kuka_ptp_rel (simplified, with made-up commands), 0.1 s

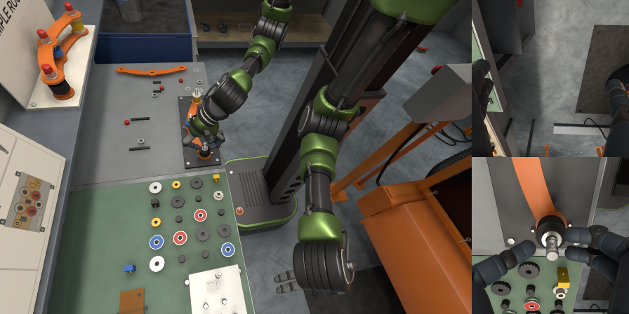R joints -55 -2 97 -31 -69 -127, 361 91 61, -1 0 -100, -99 -11 1, 29, tips 0 -24 129, 12 22 130, -12 22 131. L joints 64 -8 109 -40 -108 -77, 161 541 96, 3 8 -100, -100 7 -2, 126, tips 0 75 145, 12 -74 147, -12 -74 147. Torso joints 790. Base. Camera 417 519 702, -21 -49 -84, -97 20 12

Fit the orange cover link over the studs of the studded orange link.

R: PTP_REL {A1 1.04, A2 0.36, A3 0.91, A4 -0.32, A5 -2.10, A6 0.82}
R: GRIP(47.6)
R: SET_thumb({thumb_x 0.0, thumb_y -2.9, thumb_z 0.0})
R: SET_index({index_x 0.0, index_y 2.5, index_z 0.0})
R: SET_middle({middle_x 0.0, middle_y 3.0, middle_z 0.0})
